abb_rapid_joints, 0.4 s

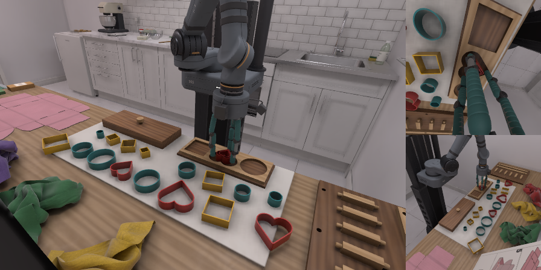R joints 0 -59 29 135 -5 16 84, 359 232 43, 1 2 -100, -49 -87 -2, 62. Torso joints 744. Camera 901 440 437, -76 -41 -50, -49 87 4
MoveAbsJ [0.1,-58.8,29.5,135.4,-4.7,16.2,84.5], vmax, fine, tool0;
g_MoveTo 62.0;
Set_torso [744.1];

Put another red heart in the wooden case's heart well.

MoveAbsJ [0.8,-57.1,23.8,135.0,-6.1,23.2,79.9], vmax, fine, tool0;
